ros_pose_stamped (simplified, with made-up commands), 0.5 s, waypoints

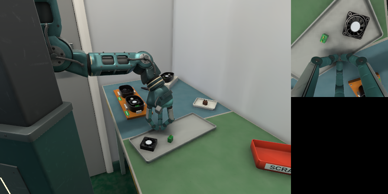R 199 -255 830, 0 0 -100, 38 93 0, 9, tips 0 -12 152, 11 6 152, -12 7 152. Base. Camera -333 -347 1210, 87 23 -43, 24 -97 -4
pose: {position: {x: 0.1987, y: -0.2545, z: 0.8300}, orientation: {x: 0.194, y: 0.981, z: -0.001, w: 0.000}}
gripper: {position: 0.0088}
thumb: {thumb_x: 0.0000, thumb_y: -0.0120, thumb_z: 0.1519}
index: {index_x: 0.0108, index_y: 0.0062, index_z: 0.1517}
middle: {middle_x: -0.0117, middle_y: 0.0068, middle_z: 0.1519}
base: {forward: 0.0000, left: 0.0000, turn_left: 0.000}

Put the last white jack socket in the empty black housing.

pose: {position: {x: 0.2134, y: -0.2424, z: 0.8767}, orientation: {x: 0.167, y: 0.986, z: -0.002, w: 0.000}}
gripper: {position: 0.0000}
thumb: {thumb_x: 0.0000, thumb_y: -0.0057, thumb_z: 0.1489}
index: {index_x: 0.0020, index_y: 0.0012, index_z: 0.1469}
middle: {middle_x: -0.0026, middle_y: 0.0013, middle_z: 0.1471}
base: {forward: -0.0002, left: 0.0000, turn_left: 0.000}
